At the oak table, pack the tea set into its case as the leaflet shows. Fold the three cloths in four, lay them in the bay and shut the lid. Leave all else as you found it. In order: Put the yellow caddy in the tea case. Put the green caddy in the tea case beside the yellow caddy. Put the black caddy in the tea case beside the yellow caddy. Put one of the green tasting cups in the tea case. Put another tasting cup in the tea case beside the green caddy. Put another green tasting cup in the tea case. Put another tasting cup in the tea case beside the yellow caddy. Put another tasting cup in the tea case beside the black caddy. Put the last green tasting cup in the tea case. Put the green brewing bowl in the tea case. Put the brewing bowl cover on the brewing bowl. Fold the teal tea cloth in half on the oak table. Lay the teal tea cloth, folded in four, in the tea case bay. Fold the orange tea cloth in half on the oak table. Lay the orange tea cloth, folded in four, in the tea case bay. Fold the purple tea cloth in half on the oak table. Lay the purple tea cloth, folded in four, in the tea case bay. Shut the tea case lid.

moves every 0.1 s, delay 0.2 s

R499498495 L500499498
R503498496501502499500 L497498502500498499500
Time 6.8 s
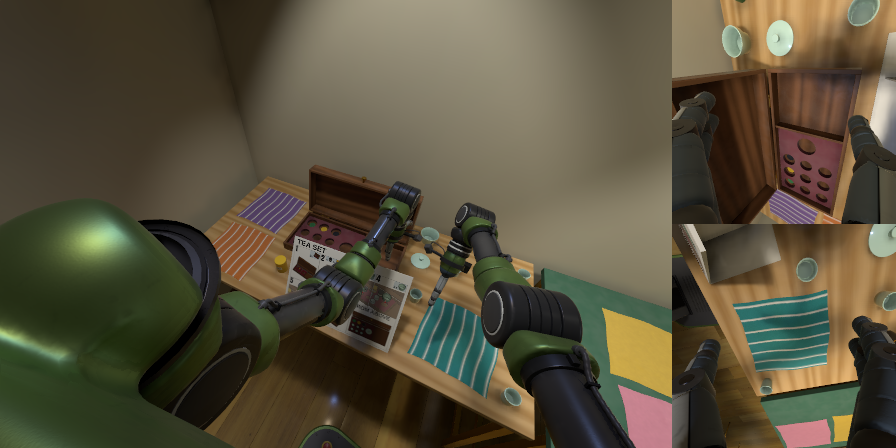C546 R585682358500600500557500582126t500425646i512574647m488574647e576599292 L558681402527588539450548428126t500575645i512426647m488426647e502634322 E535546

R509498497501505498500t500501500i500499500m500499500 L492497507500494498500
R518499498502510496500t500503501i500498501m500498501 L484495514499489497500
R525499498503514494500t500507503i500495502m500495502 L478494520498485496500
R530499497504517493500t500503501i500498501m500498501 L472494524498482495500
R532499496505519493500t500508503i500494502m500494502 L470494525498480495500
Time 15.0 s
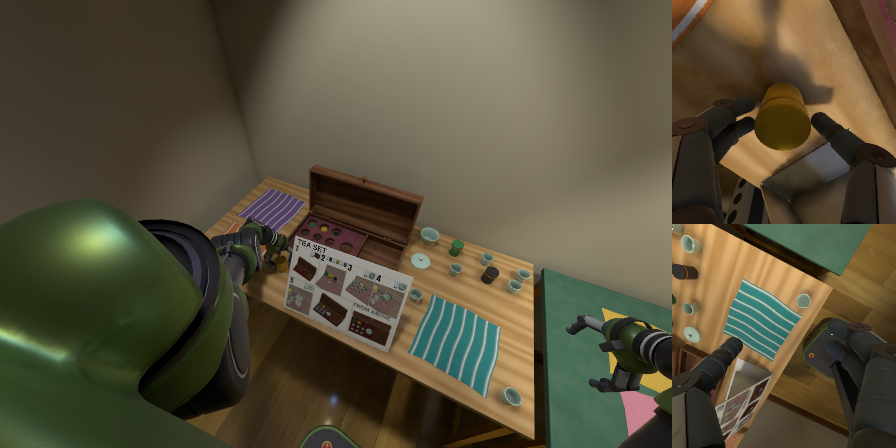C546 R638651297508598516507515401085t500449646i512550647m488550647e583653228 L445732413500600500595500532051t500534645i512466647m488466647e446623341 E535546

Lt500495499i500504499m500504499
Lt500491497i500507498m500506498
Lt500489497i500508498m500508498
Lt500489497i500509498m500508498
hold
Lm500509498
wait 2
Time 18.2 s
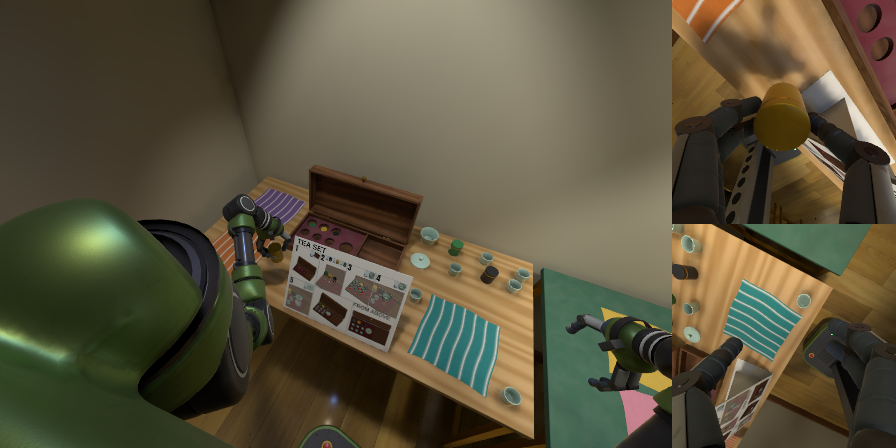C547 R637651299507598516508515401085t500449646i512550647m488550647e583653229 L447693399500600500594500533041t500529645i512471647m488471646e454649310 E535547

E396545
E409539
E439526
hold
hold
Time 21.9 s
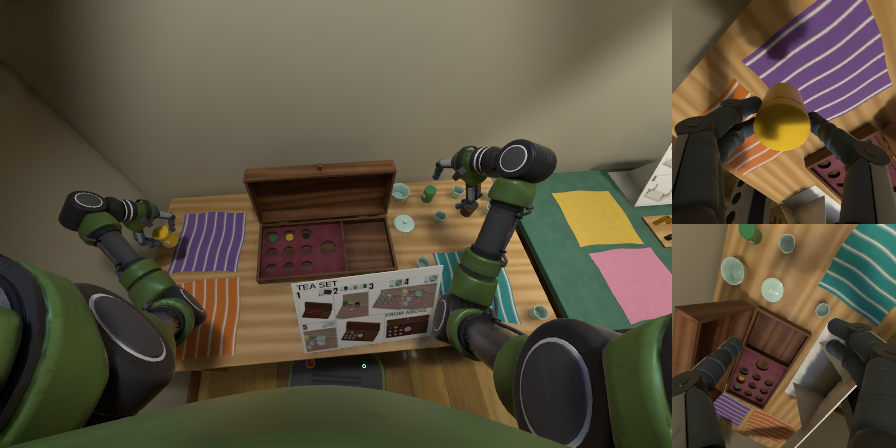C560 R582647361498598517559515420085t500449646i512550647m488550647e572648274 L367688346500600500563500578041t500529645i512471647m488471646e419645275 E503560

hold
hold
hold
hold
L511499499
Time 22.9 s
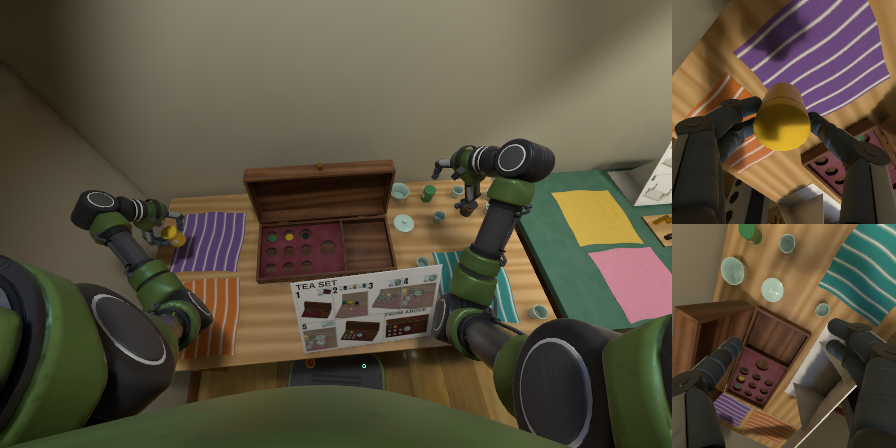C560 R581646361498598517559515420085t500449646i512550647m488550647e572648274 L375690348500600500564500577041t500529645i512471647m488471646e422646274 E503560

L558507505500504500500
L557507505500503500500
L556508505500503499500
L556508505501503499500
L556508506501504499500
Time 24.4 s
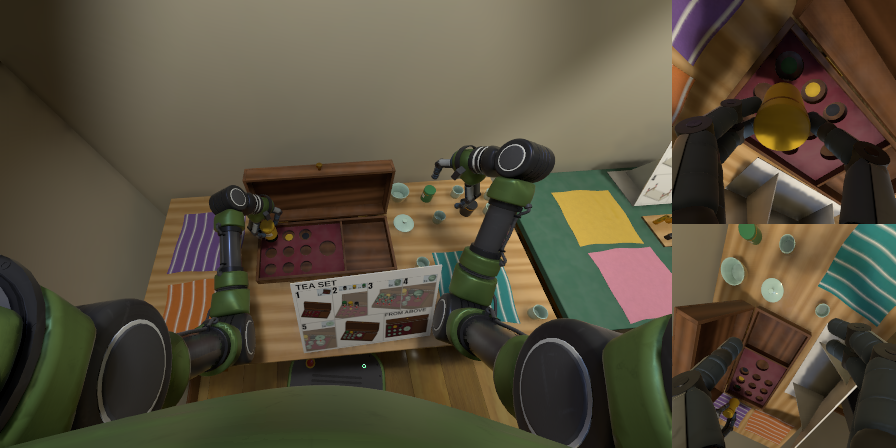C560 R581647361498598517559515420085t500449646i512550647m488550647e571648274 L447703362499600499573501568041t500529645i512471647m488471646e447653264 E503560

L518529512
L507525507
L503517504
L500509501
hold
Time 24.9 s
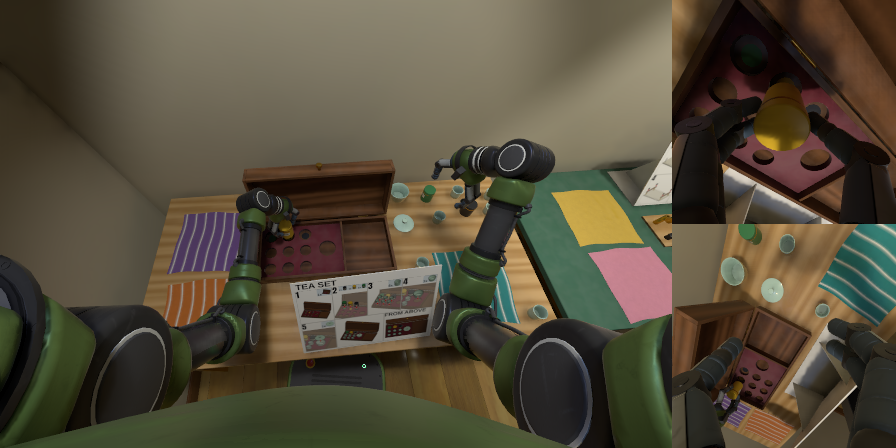C560 R581647361498598517559515420085t500449646i512550647m488550647e571648274 L458715369500600499573501568041t500529645i512471647m488471646e449652270 E503560

hold
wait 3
L499500499
hold
hold
hold
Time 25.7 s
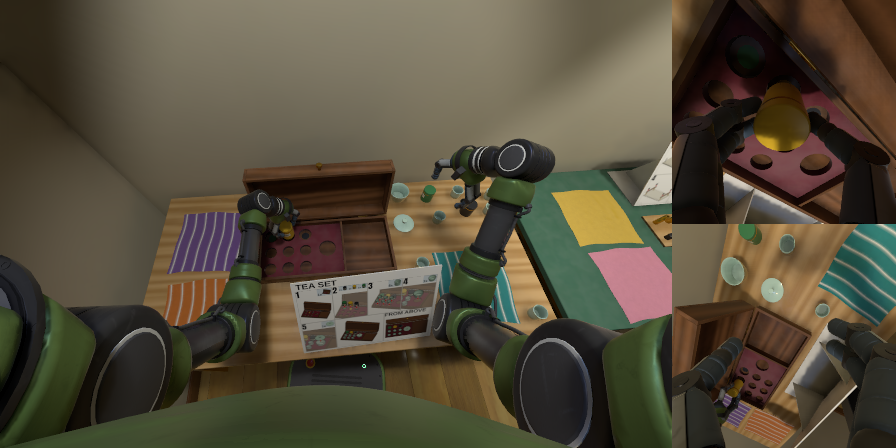C560 R581647361498598517559515420085t500449646i512550647m488550647e571648274 L458717369500600500573500568041t500529645i512471647m488471646e449652271 E503560

L499501500t500491498i500510497
L499504501
L499507501
L499510501
L499511501
L499512500
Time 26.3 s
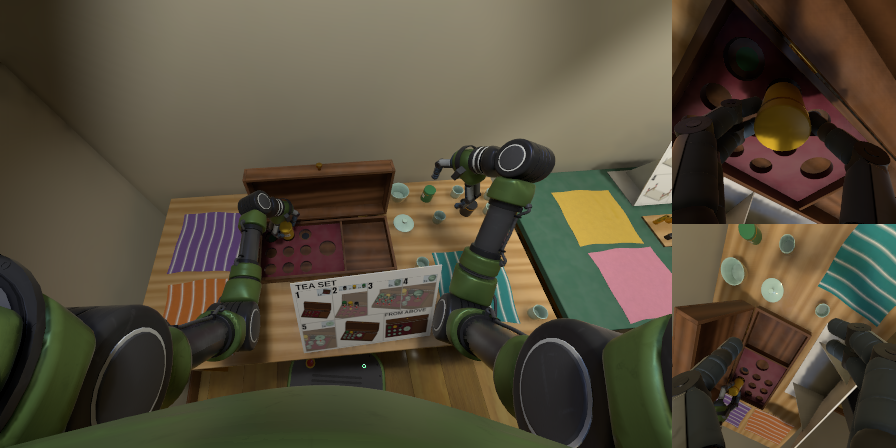C560 R581647361498598517559515420085t500449646i512550647m488550647e571648274 L457719369500600500573500568041t500529645i512471646m488472646e449651272 E503560

L500510500501500499500
L500508499
L500506499
L500504499500500500500
hold
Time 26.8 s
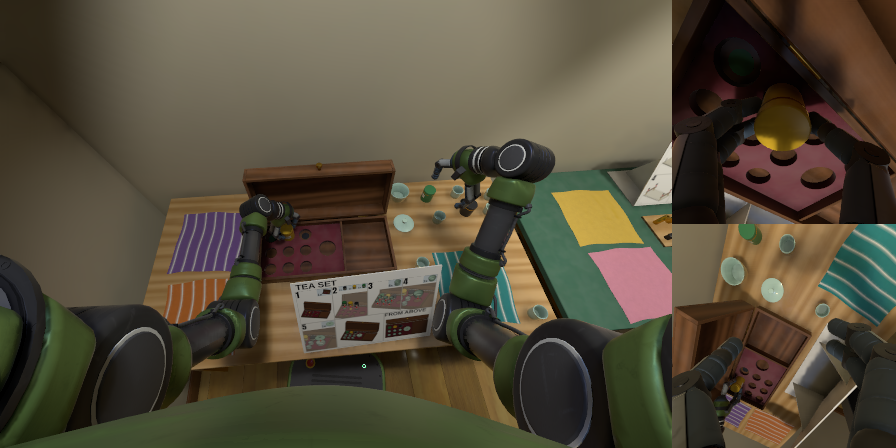C560 R581647361498598517559515420085t500449646i512550647m488550647e571648274 L457724370501600500573499568041t500529645i512471646m488472646e448651273 E503560

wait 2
Lt500492499i500507499m500506499
Lt500497500i500502500m500502500
Lt500501500i500499500m500499500
Lt500502500i500498500m500498500
Lt500503500i500497500m500497500
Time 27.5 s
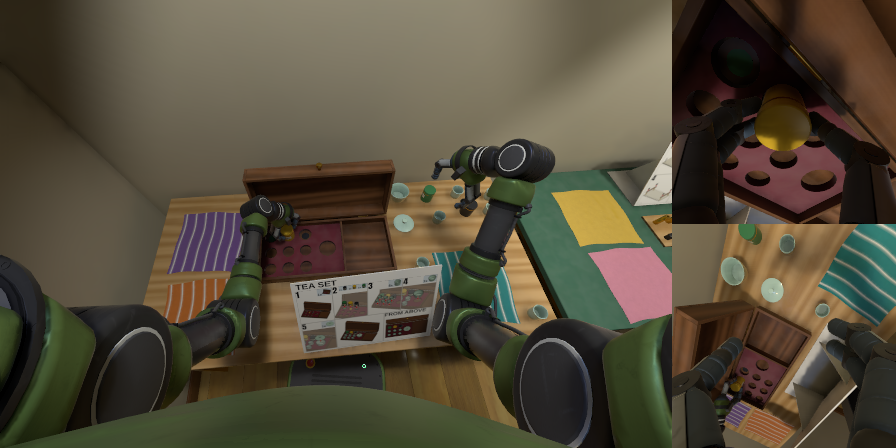C560 R581647361498598517559515420085t500449646i512550647m488550647e571648274 L457725370500600500573500568041t500529645i512471646m488471646e448651273 E503560

Lt500504500i500496500m500496500
Lt500507500i500493500m500493500
hold
Lt500505500
hold
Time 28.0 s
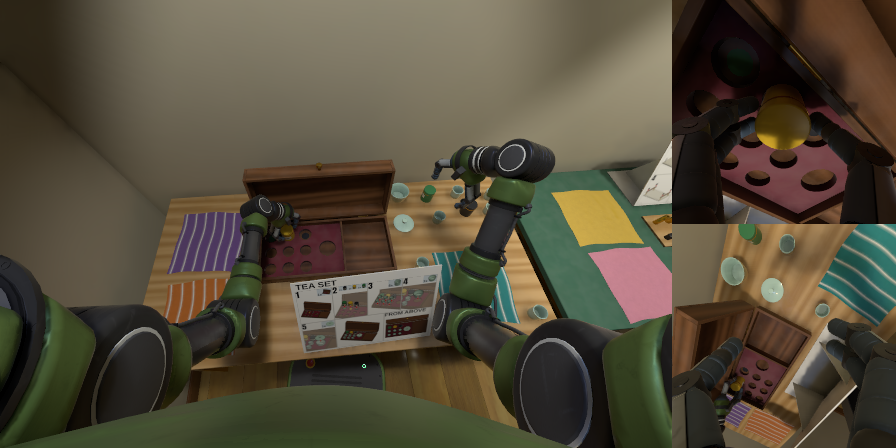C560 R581647361498598517559515420085t500449646i512550647m488550647e571648274 L457725370500600500573500568051t500534645i512466646m488467647e448651273 E503560

hold
Lm500499500
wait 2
L500489499i500499500m500499500
L500478499t500501500
L500461497m500499500
L500450494i500499500m500499500
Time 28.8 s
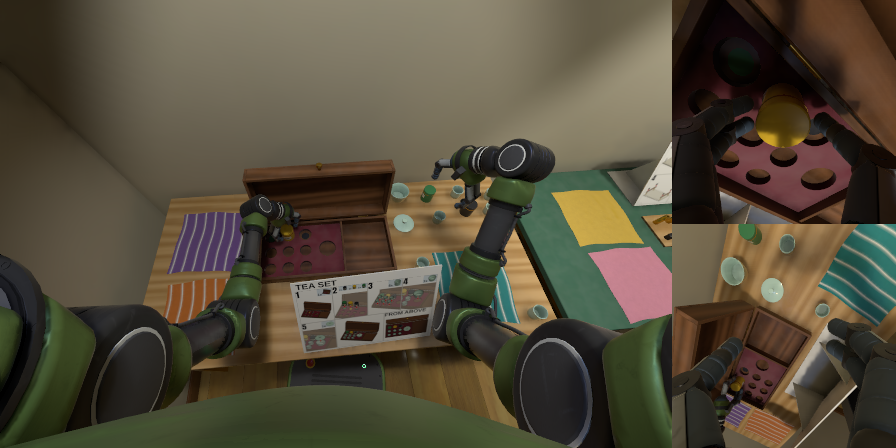C560 R581647361498598517559515420085t500449646i512550647m488550647e571648274 L457723370500600500573500568060t500539645i512462646m488462646e448651273 E503560

L500443489
L501443486
L503443485
L505442488
L507442493
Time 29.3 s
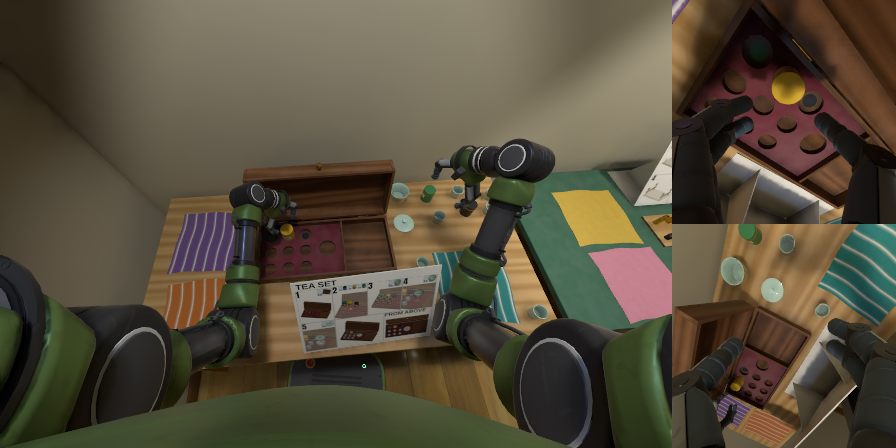C560 R581647361498598517559515420085t500449646i512550647m488550647e571648274 L457701367500600501573499568061t500540645i512462646m488462646e449652268 E503560

L509442498
L511442501
L512442502t500501500i500499500m500499500
L514442506
L515445511500499500500t500503500i500497500m500497500
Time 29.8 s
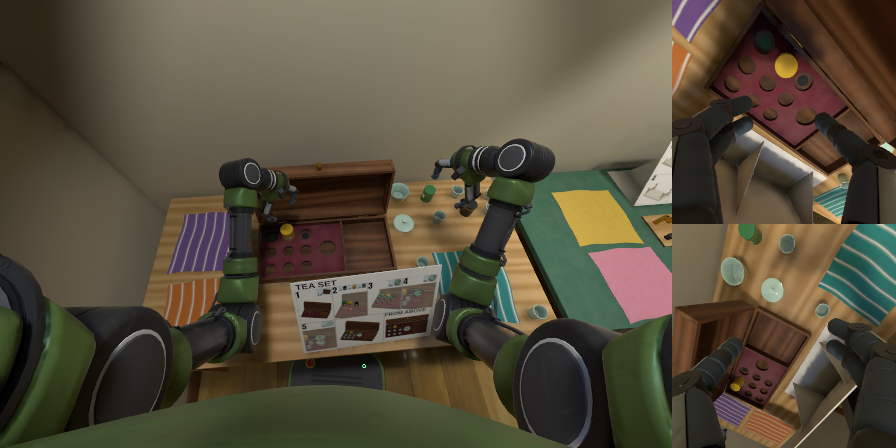C560 R581647361498598517559515420085t500449646i512550647m488550647e571648274 L461675365500600501573499568061t500540645i512461646m488461646e449652271 E503560

L518450521500497500500
L520457529499496500500t500503500i500497500m500497500
L519466531499496500500
L516474528500496500500i500498500m500498500
L512482520t500501500
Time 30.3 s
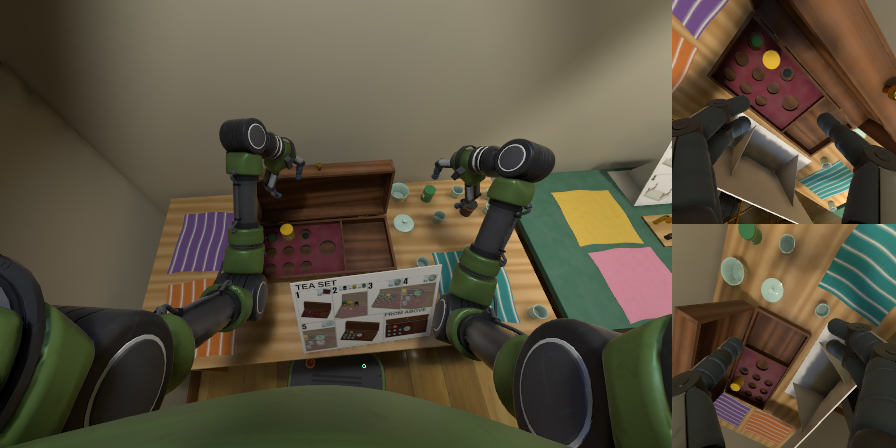C560 R581647361498598517559515420085t500449646i512550647m488550647e571648274 L469653373500600500571500571067t500543645i512459646m488459646e452646286 E503560

L508487513501498500500
L504492506
hold
hold
hold
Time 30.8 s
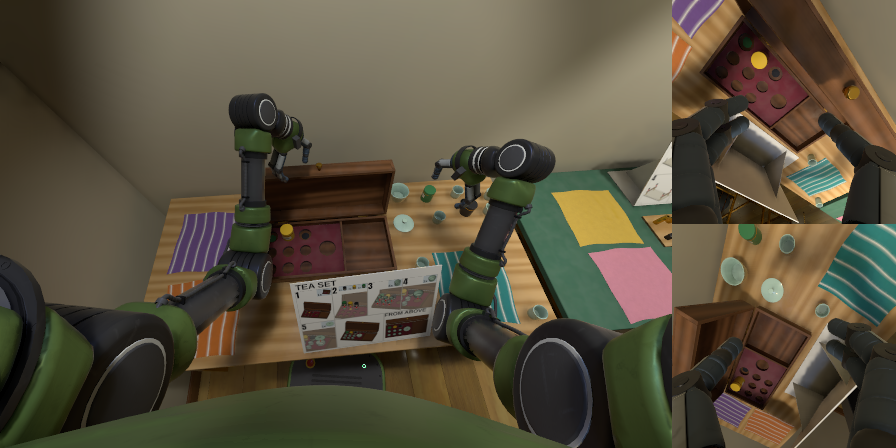C560 R581647361498598517559515420085t500449646i512550647m488550647e571648274 L473647381500600500568500573070t500544645i512457646m488457646e454640296 E503560

hold
B503495498
B507486494
B512475490
B516466486
R507502501 B520457483
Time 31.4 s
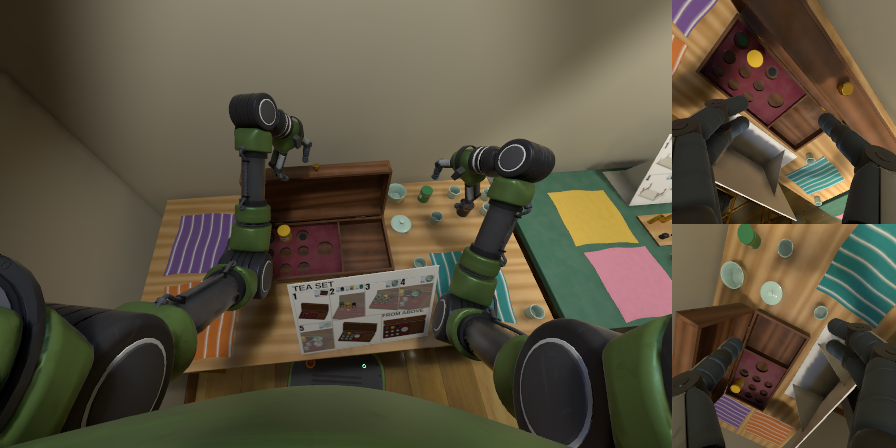C560 R582646362499598517559515420085t500449646i512550647m488550647e572648274 L474647381501600501568499573070t500544645i512457646m488457646e456640297 E503560

B524450479
B526445477
B528441476
B528439475
B529439474
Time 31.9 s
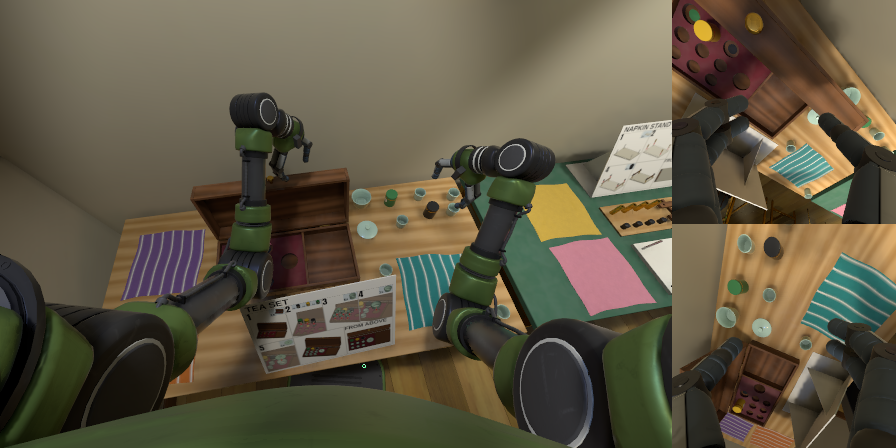C560 R581647361498598517559515420085t500449646i512550647m488550647e567648273 L473647381500600500568500573070t500544645i512457646m488457646e451640295 E503560

B528440475
B527443477
B524448478
B521455481
B518463484
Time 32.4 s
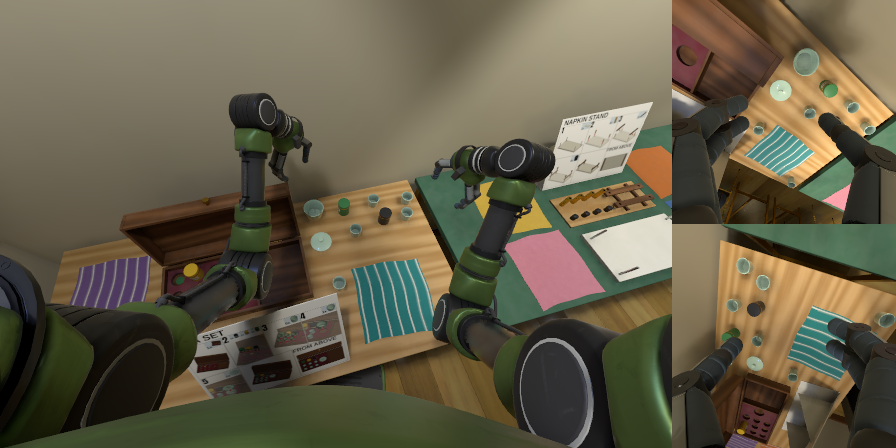C560 R581647361498598517559515420085t500449646i512550647m488550647e567648272 L473647380500600500568500573070t500544645i512457646m488457646e450640294 E503560

B514472488
B509481492
B504491497
hold
hold
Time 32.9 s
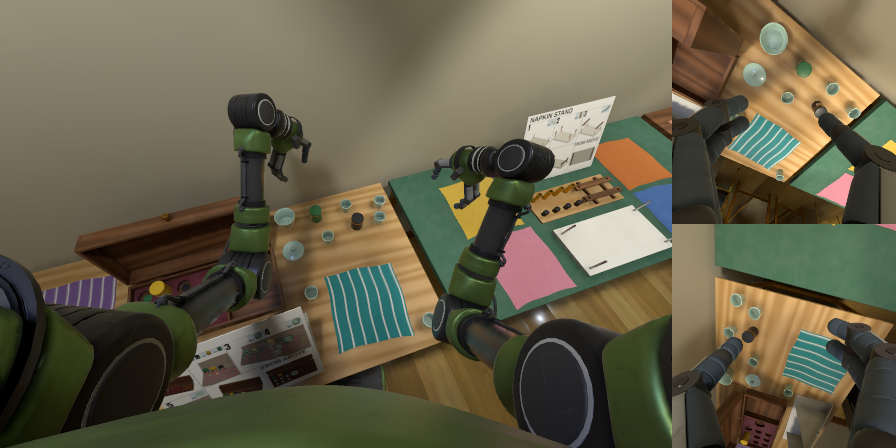C560 R580647361498598517559515420085t500449646i512550647m488550647e569648273 L472647380500600500568500573070t500544645i512457646m488457646e452640295 E503560

R490505501500498500500 L499507500500499500500 B500500500
R485514506499496500500 L504516503500498500500
R475525511497493499500t500504500i500497500m500497500 L508528506500497500500
R466532514497492499500t500502500 L510536508500496500500
R459535516497490499500t500506500i500495500m500495500 L509541509500496500500
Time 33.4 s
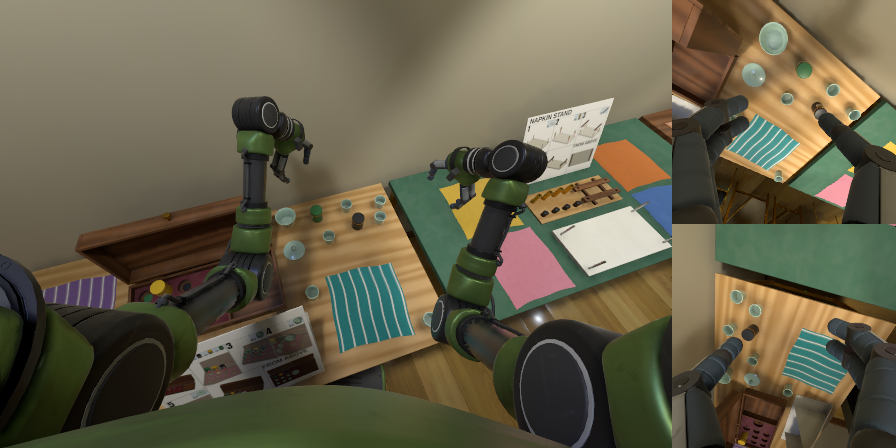C560 R578649363498599517561515422085t500449646i512550647m488550647e571649274 L474650382500600500567500574070t500544645i512457646m488457646e455641296 E503560

R455536515497490499500t500501500i500498500m500498500 L507542508500495500500
R455536515496490498500t500505500i500496500m500496500 L506542508501495500500
R456536515497490498500t500499500i500499500m500499500 L507543508501495500500
R457536516497490499500t500503500i500497500m500497500 L509543508501495500500
R457537516497489499500t500500499i500499500m500499500 L509542509501495500500t500499500i500501500m500501500
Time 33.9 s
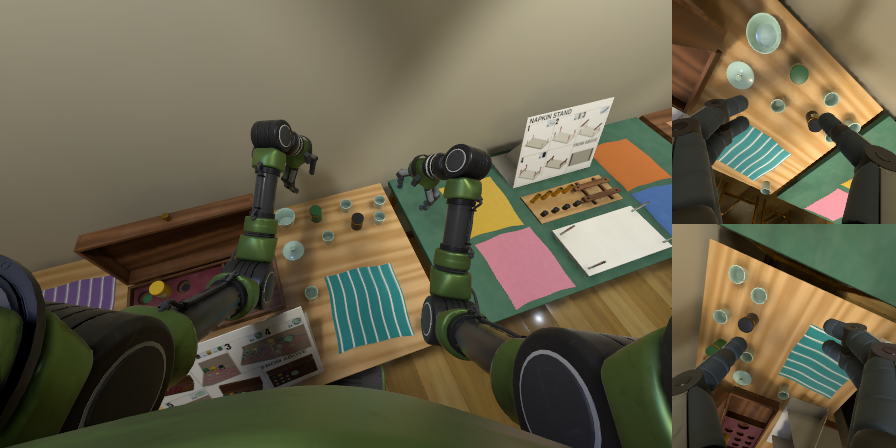C560 R560665370498599510572508431075t500454646i512546647m488546647e565649274 L478668386500600500562500579070t500544645i512457646m488457646e456643292 E503560

R457537516497489499500t500504500i500497500m500497500 L509542509501496500500
R457536516497490499500t500500499i500499500m500499500 L508542509501496500500
R457536516497490499500t500504500i500497500m500497500 L507543508500496500500
R457536515497490499500t500501500i500499500m500499500 L506543507500496499500
R460539515497490499500i500499500m500499500 L504543505
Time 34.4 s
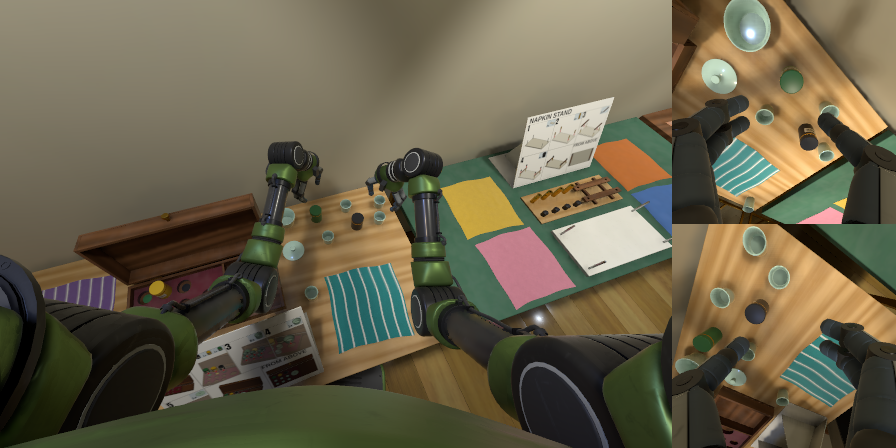C560 R540682377499600504582503443071t500456645i512544647m488544647e559647279 L481688390500600500556500583069t500543645i512458646m488458646e457643290 E503560

R465543513498492500500 L502543504
R476548510499494500500 L500544502501499500500
R486553506 L499544501
R494556503 L500544500
R498557501 L500542500
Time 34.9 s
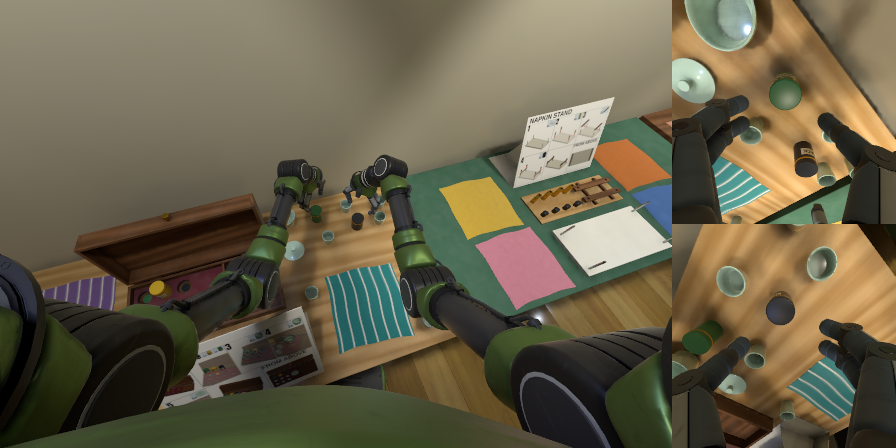C560 R525701383500600500589500454068t500457645i512543647m488543647e554642288 L483708392500600500553500585068t500543645i512458646m488458646e458642292 E503560

R500550500 L500538499
R501541499 L500531499
R501529499 L500522499
R500519499 L500514499
R500509499 L500507499
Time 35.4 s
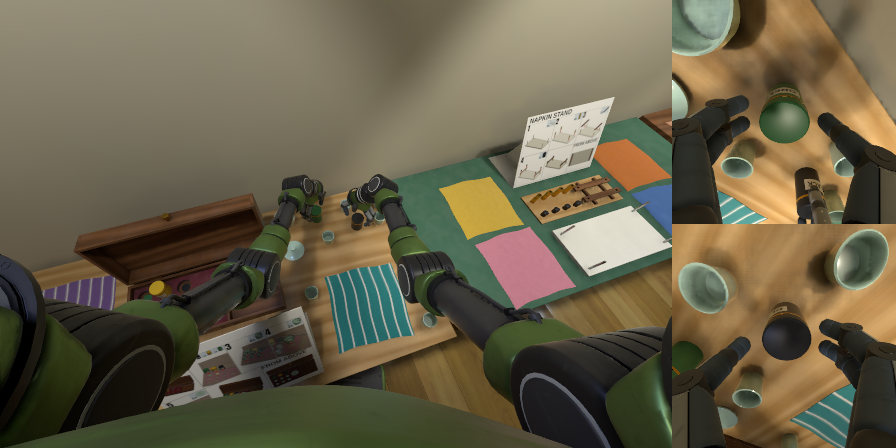C560 R524724384500600500589500455068t500457645i512543647m488543647e552638295 L483725393500600500553500585068t500543645i512458646m488458646e459639297 E503560

R500503498500500500500
hold
hold
hold
hold
hold
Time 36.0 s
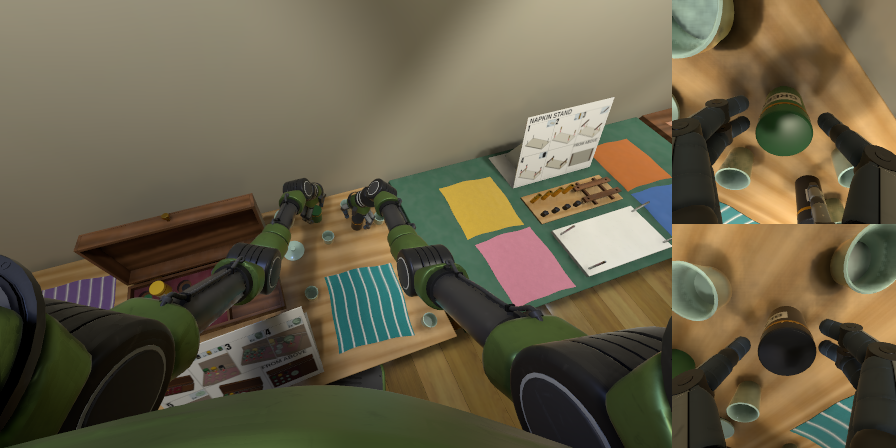C560 R524728384500600500589500454068t500457645i512543647m488543647e552635298 L483728393500600500553500585068t500543645i512458646m488458646e459638299 E503560

R500498499 L501498498
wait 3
R502498498t500503500i500496500m500496500 L501499499t500497500i500503500m500503500
R504499497i500498500m500498500 L502499499t500496500
Rt500503500i500497500m500497500 Lt500497500i500503500m500503500
R502499497t500510500i500490500m500490500 Lt500490500i500510500m500510500
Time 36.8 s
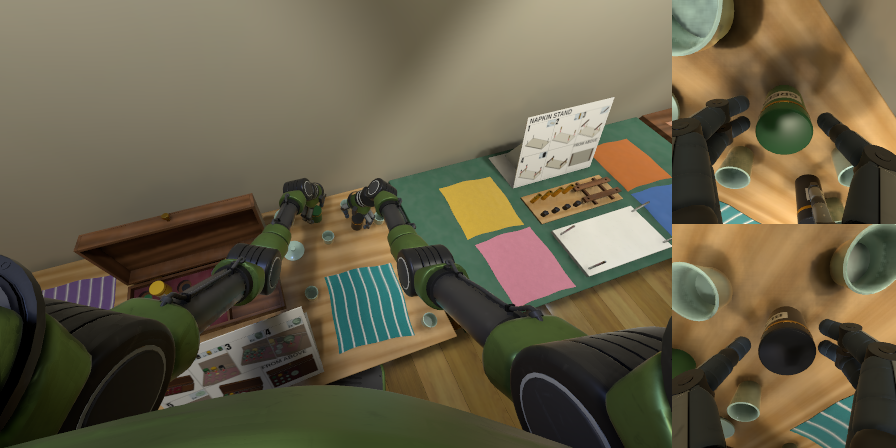C560 R525728384500600500589500454066t500458645i512541647m488541647e552635298 L483728393500600500553500585066t500542645i512459646m488459646e459638299 E503560

Rt500512500i500488500m500488500 Lt500488500i500512500m500512500
Rt500512500i500488500m500488500 Lt500488500i500512500m500512500
Lm500507500
Rt500504499i500497499m500498499 Lt500497499i500502499m500502499
Rt500507498i500495499m500496499 Lt500493498i500504499m500505499
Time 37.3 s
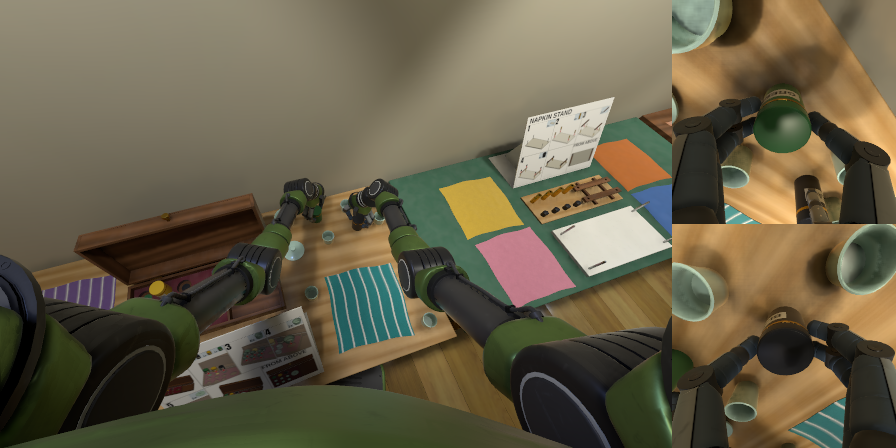C560 R525728383500600500589500454043t500470646i512530647m488530647e552636297 L483728393500600500553500585043t500530646i512470647m488470647e460638299 E503560

Rt500510497i500492498m500493498 Lt500490497i500506498m500507498
hold
Rt500511497i500490498m500491498 Lt500489497i500509498m500509498
Rt500510498 Lt500490498
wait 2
R500489499 L500489499
R500479499 L500478498
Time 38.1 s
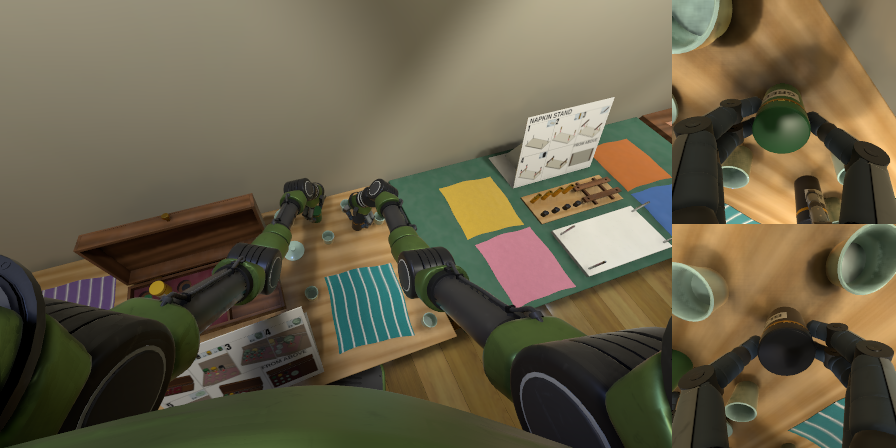C560 R525728383500600500589500454041t500472645i512530647m488529646e552636297 L483728393500600500553500585041t500528645i512471646m488471646e460638299 E503560

R501464499 L500462498
R502454497 L501451498
R506448496500501500500 L502444496
R512447494500502500500 L503442495
R520451491500503500500 L505443492
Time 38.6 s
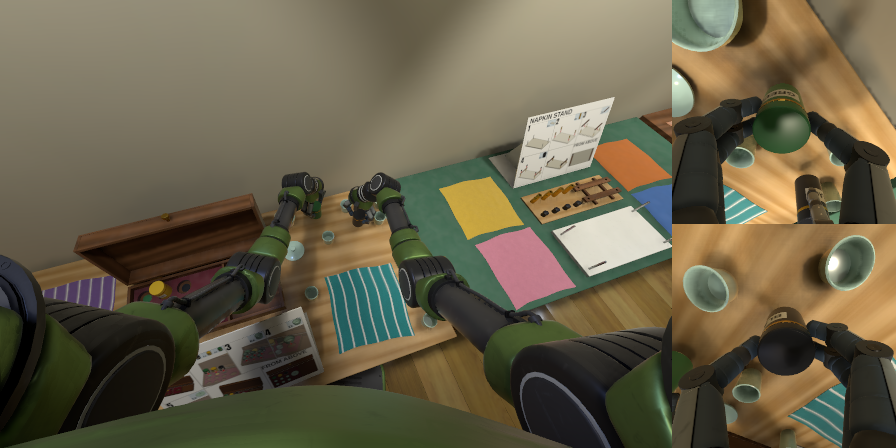C560 R525718383500600500589500455041t500472645i512530647m488529646e553640292 L483717393500600500553500585041t500528645i512471646m488471646e459641294 E503560

R526455489500504500500 L506443491
R530457487499504500500 L508444489
R532458487499504500500 L507444489
R533458487500504500500 L505444488
R533459487500505500500 L500445487
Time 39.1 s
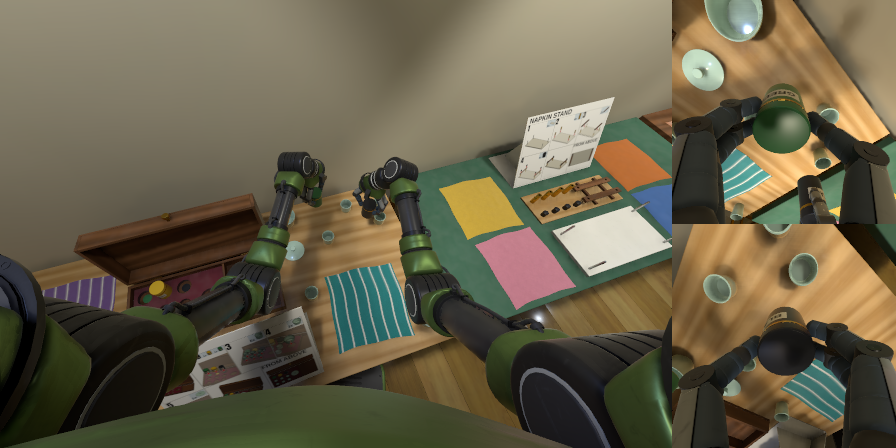C560 R534696380500600501587501451041t500472645i512530647m488529646e557644284 L486692390500600501553499585041t500528645i512471646m488471646e459644290 E503560

R532458487500505500500 L490448486500501500500
R532458486499505499500 L478452484
R531458486499505499500 L469457482499501500500
R531458486499504499500 L464459481499501500500
R532458487500504500500 L463461481499502500500
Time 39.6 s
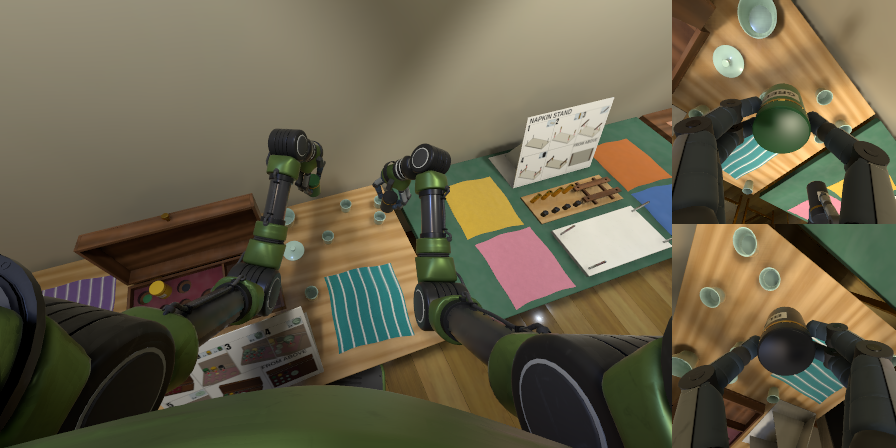C560 R548678375499600501583501444041t500472645i512530647m488529646e561646281 L484669385500600501554499584041t500528645i512471646m488471646e458644289 E503560

R532458487500504500500 L462461481
R532458487500505500500 L462461481500502501500
R531459487500505500500 L463461482
R528464488499504500500 L468466484
R523470490499503500500 L473472486499501500500
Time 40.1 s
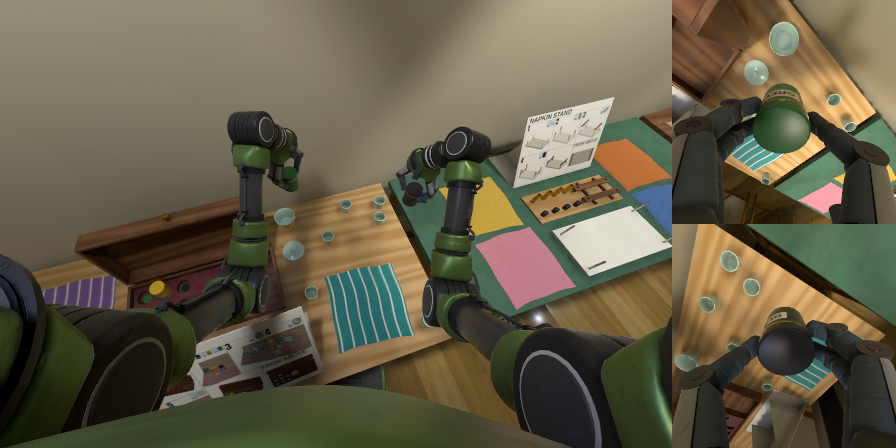C560 R563660369500600501579501439041t500472645i512530647m488529646e566645283 L468651377500600501556499583041t500528645i512471646m488471646e453644290 E503560

R516478492 L480480490
R511484495500502500500 L487485493
L493492496
R503496498 L497496497
hold
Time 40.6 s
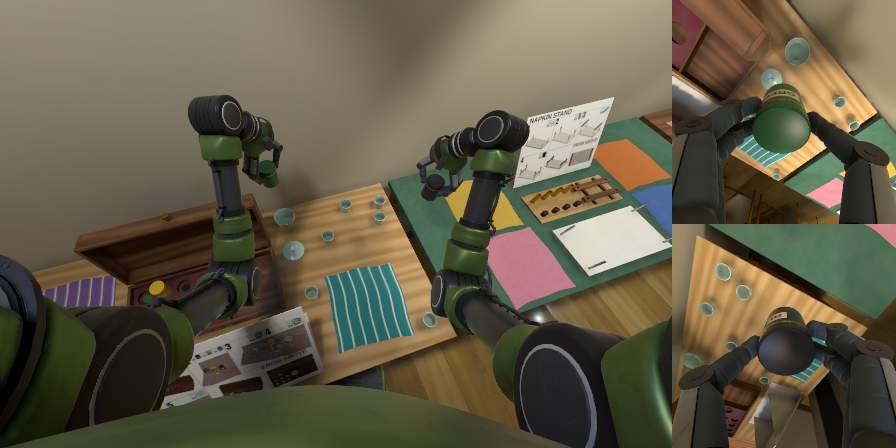C560 R572647366499600500576501435041t500472645i512530647m488529646e571643286 L457640371500600500557500582041t500528645i512471646m488471646e448643293 E503560

hold
hold
hold
hold
R499500499
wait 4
B498505504
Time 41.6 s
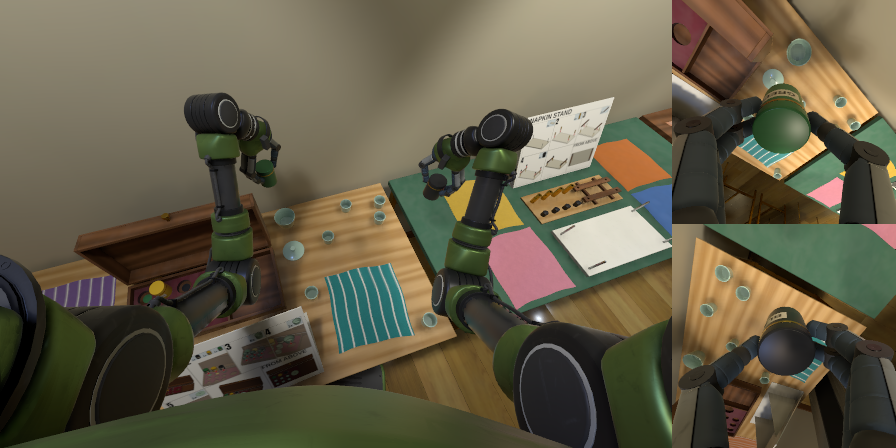C560 R573647366500600500576500435041t500472645i512530647m488529646e571643286 L456639371500600500557500582041t500528645i512471646m488471646e448642293 E503560

B494516511
B490528520
B486538528
B482547534
B479554539
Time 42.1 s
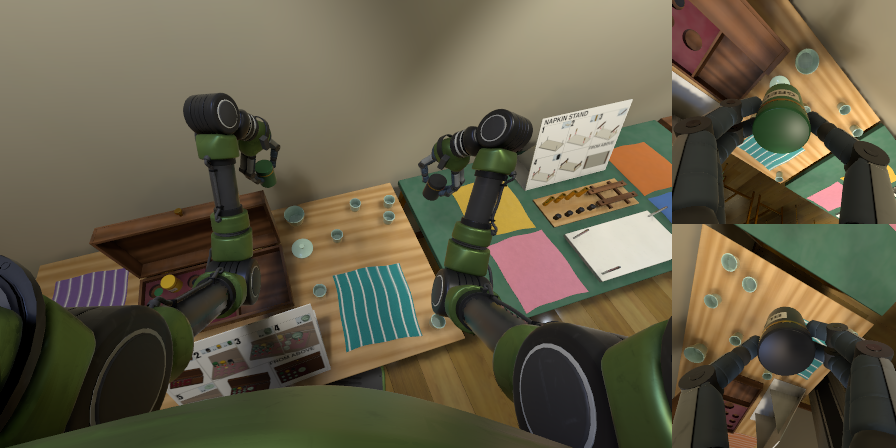C560 R571648365499600500576501435041t500472645i512530647m488529646e570643285 L454639370499600500557501582041t500528645i512471646m488471646e447642293 E503560

R498498497500500499500 B477559543
R501499498 B476561545
B476561545
B477559544
B478555541
